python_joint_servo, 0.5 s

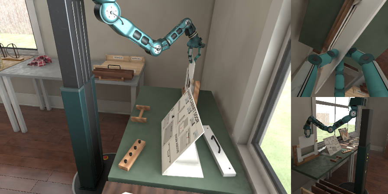R joints -37 48 77 -23 -90 -148, 561 318 338, 2 4 -100, -100 3 -2, 11, tips 0 -11 156, 13 8 156, -13 8 152. Torso joints 791. Base. Camera 369 -972 712, -8 88 -47, 99 11 2
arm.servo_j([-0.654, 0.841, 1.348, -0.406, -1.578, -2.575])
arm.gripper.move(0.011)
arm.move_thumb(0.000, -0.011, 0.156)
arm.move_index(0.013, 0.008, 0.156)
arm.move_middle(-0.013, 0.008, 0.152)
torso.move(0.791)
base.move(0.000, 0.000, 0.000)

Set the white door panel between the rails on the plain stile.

arm.servo_j([-0.655, 0.754, 1.253, -0.412, -1.411, -2.502])
arm.gripper.move(0.000)
arm.move_thumb(0.000, -0.004, 0.153)
arm.move_index(0.010, 0.006, 0.154)
arm.move_middle(-0.010, 0.006, 0.151)
